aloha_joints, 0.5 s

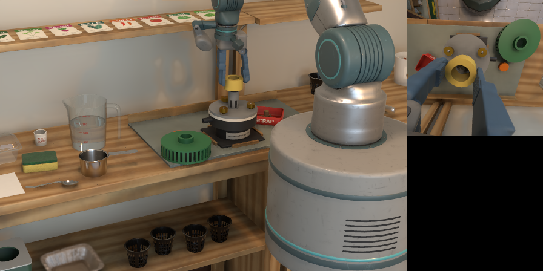R joints -14 50 85 0 44 11, 643 158 192, 0 0 -100, -5 100 0, 55. Torso joints 326. Base. Camera -1252 515 867, 90 -14 -41, -15 -99 2
[-0.250, 0.877, 1.487, 0.005, 0.772, 0.193, 0.61, 0.326, 0.000, 0.000, 0.000]

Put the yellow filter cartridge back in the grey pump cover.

[-0.248, 0.882, 1.498, 0.002, 0.748, 0.194, 0.55, 0.326, 0.000, 0.000, 0.000]
